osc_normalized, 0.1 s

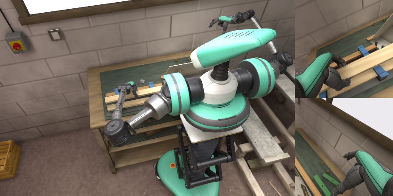R 546 -270 351, 15 27 -95, 89 38 25, 96, tips 15 -12 123, 24 105 124, 6 106 125, -10 40 66, -21 39 60. L 333 345 131, 2 -29 -96, -100 0 -2, 38, tips 15 -22 124, 23 -74 125, 7 -75 125, -10 -43 56, -22 -42 51. Base. Camera -578 442 1141, 64 -12 -76, -23 -97 -4

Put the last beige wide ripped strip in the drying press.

[0.000, 0.000, 0.000, 0.000, 0.000, 0.000, -1.00, 0.000, 0.000, 0.000, 0.000, 0.000, 0.000, 0.000, 0.000, 0.000, 0.000, 0.000, 0.000, 0.000, 0.000, 0.000, -0.020, -0.004, -0.021, -0.002, 0.004, -0.008, 0.53, 0.000, 0.000, 0.000, 0.000, 0.000, 0.000, 0.000, 0.000, 0.000, 0.000, 0.000, 0.000, 0.000, 0.000, 0.000, 0.000, 0.000, 0.000]
